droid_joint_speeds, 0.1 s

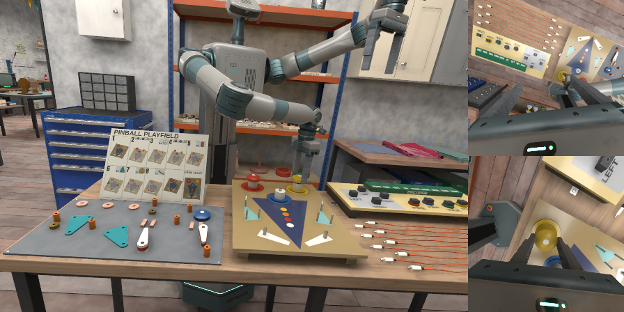R joints 74 4 -97 97 -107 84 15, 491 100 94, 0 0 -100, 98 -18 0, 57. L joints 121 35 -98 83 -66 103 -130, 631 232 533, 0 0 -100, 0 -100 0, 128. Torso joints 833. Base. Camera 1130 -598 452, -82 48 -30, 48 87 7

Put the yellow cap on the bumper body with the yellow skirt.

[-0.04, -0.02, -0.03, -0.04, -0.04, -0.03, -0.01, 0.63, 0.00, 0.00, 0.00, 0.00, 0.00, 0.00, 0.00, 0.00, 0.000, 0.000, 0.000, 0.00]
